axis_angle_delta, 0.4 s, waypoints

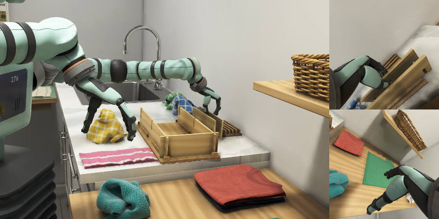R 463 -167 203, 0 0 -100, 100 0 0, 81, tips 13 -10 103, 18 89 104, 3 90 105. L 612 486 69, 0 0 -100, -84 -54 0, 11, tips 13 -28 105, 18 -51 105, 4 -51 105. Base. Camera 721 -806 443, -21 94 -27, 97 23 3

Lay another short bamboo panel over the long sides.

right position: 0.0 0.0 0.0; rotation: 0.53 -0.85 0.02 0.1
left position: 0.0 0.0 0.0; rotation: 0.37 -0.93 -0.10 0.1; gripper: 0.1; thumb: 0.0 -0.6 0.0; index: 0.0 0.5 0.0; middle: 0.0 0.5 0.0
base: 0.0 0.0 0.0
